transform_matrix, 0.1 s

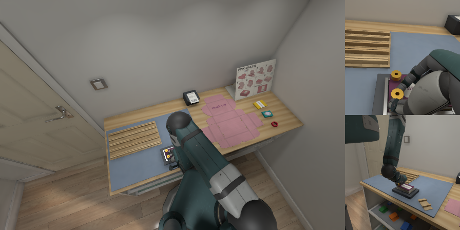R 230 344 71, -21 52 -83, 93 37 -1, 4, tips 16 34 123, 16 63 125, 7 43 64. Base. Head 26 57. Camera 3 204 1023, 48 24 -84, 44 -90 0
matrix: -0.300 0.930 -0.210 0.230 0.771 0.366 0.521 0.344 0.562 -0.006 -0.827 0.071; gripper: 0.004; thumb: 0.016 0.034 0.123; index: 0.016 0.063 0.125; middle: 0.007 0.043 0.064
base: 0.000 0.000 0.000
head: 0.456 1.001

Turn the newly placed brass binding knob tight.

matrix: -0.340 0.916 -0.212 0.230 0.779 0.401 0.482 0.344 0.527 -0.001 -0.850 0.072; gripper: 0.006; thumb: 0.016 0.033 0.123; index: 0.016 0.065 0.125; middle: 0.007 0.043 0.066
head: 0.454 1.000
